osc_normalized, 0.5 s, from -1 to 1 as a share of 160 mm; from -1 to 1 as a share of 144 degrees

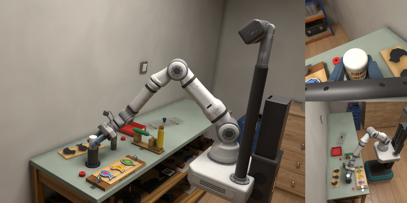R 615 406 926, 36 77 -53, 91 -42 0, 42. Base. Camera -323 1311 1564, 52 -80 -29, -82 -56 8

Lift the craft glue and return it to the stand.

[0.002, 0.001, 0.128, 0.000, 0.000, 0.000, 0.28, 0.000, 0.000, 0.000]
